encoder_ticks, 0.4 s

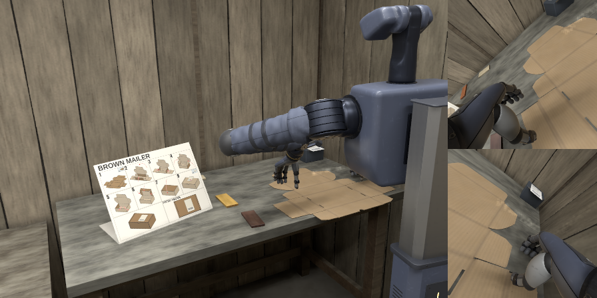R joints 27 26 -25 78 22 -57 18, 637 -266 827, 4 0 -100, 100 2 4, 48, tips 15 15 124, 21 78 125, 4 79 125, -12 79 122, -28 75 109. L joints 65 42 -91 114 34 -81 90, 491 143 903, -10 -2 -99, -98 -19 10, 74, tips 15 -2 124, 21 -91 125, 4 -92 125, -12 -92 122, -27 -93 108. Torso joints 768. Base. Camera -893 744 1522, 93 -22 -30, -24 -97 -4
2357,2339,1767,2937,2293,1399,2255,48,15,15,124,21,78,125,4,79,125,-12,79,122,-28,75,109,2789,2526,1015,3349,2438,1131,3071,74,15,-2,124,21,-91,125,4,-92,125,-12,-92,122,-27,-93,108,768,0,0,2048

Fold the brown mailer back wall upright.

2352,2340,1768,2942,2287,1405,2258,35,15,21,124,21,70,125,4,71,125,-12,71,122,-28,67,109,2721,2485,988,3226,2369,1226,3076,74,15,-2,125,21,-92,125,4,-91,125,-12,-92,122,-27,-94,107,767,0,0,2048
